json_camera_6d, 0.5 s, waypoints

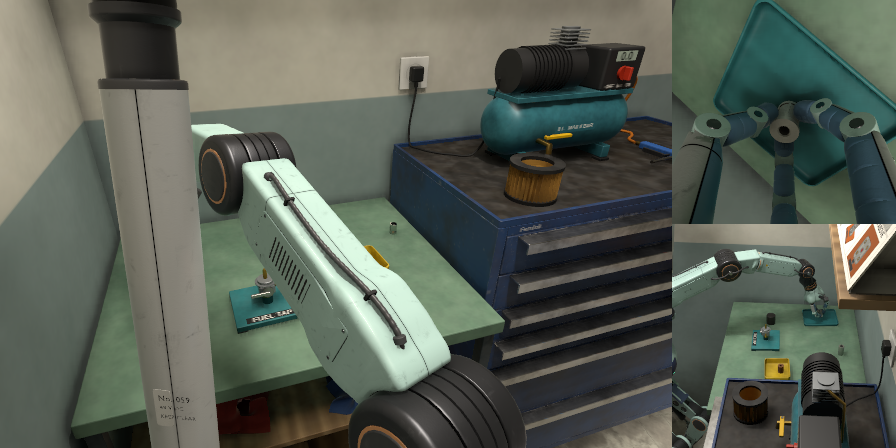R -395 53 997, -22 68 70, 41 71 -57, 17, tips 0 -14 147, 16 9 147, -15 9 147. Base. Camera 557, -1 -88 -48
{"arm": {"position": [-0.395, 0.053, 0.997], "rotation": [0.888, -0.160, 0.432, 0.407, 0.711, -0.573], "gripper": 0.017, "thumb": [0.000, -0.014, 0.147], "index": [0.016, 0.009, 0.147], "middle": [-0.015, 0.009, 0.147]}, "base": [0.000, 0.000, 0.000]}

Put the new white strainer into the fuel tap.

{"arm": {"position": [-0.371, -0.023, 0.937], "rotation": [0.903, -0.145, 0.404, 0.385, 0.691, -0.612], "gripper": 0.000, "thumb": [0.000, -0.003, 0.140], "index": [-0.001, 0.000, 0.137], "middle": [0.001, 0.000, 0.137]}, "base": [0.000, 0.000, 0.000]}
